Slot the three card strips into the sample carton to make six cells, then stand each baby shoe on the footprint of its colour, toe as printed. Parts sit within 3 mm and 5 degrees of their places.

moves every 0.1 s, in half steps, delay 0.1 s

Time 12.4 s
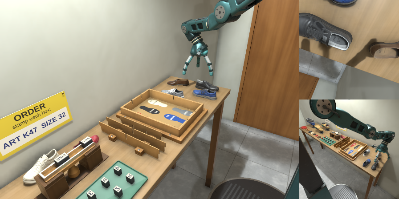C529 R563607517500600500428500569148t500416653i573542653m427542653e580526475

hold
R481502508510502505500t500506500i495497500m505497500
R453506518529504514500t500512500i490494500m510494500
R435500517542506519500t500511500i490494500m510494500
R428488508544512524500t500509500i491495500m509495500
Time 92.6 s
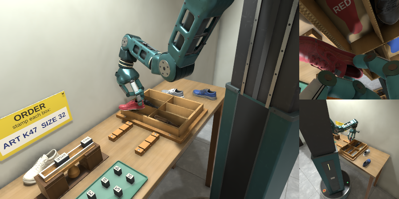C529 R481606435534590472591461486028t500530606i513508652m481511654e516552394

R518496527519554468500
R516496521518542476500
R507498513513524487500
hold
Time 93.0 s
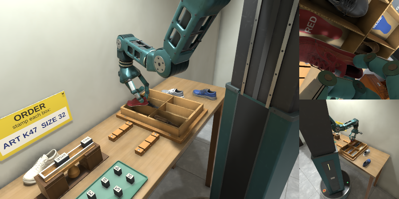C529 R485605440541585468569448450028t500530607i513508652m481511654e513549397

hold
hold
R500508500500504500500
R500518502498508498500
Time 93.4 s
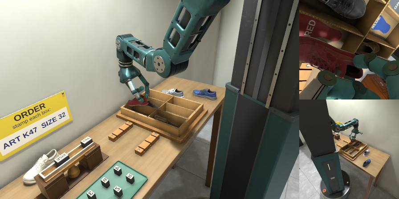C529 R485605441542585469568448449028t500530606i513508652m481511654e512549397

R502528502498508498500
R500536502500506500500
R500540500
R500538500
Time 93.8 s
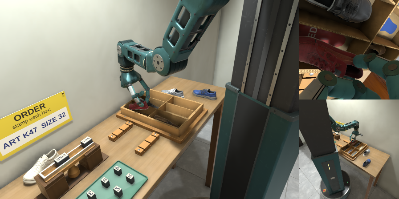C529 R485612441541584465565447446028t500530607i513508652m481511654e512549398

R500532500
R500524500
R502518498
R504512498
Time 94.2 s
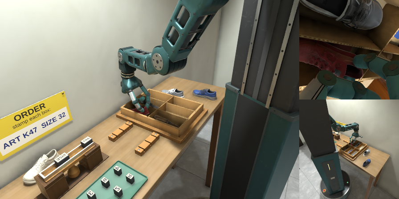C529 R485618441541585466565447445028t500530606i513508652m481511654e511548399

R504506498500502500500
hold
hold
hold
Ri508505500m491505500
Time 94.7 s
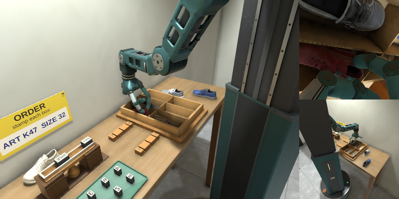C529 R486619441540585465564447445028t500530606i513508652m481511654e512548398

Ri507504499m492505499
Ri507504499
Ri505503500m495503500
Ri501500501m499500500
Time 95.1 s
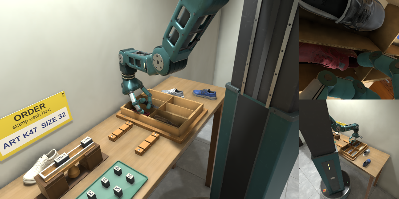C529 R486619441540585465564447445039t500530607i520511651m474515653e512548398

Ri499499501m501499500
hold
hold
Ri499499500
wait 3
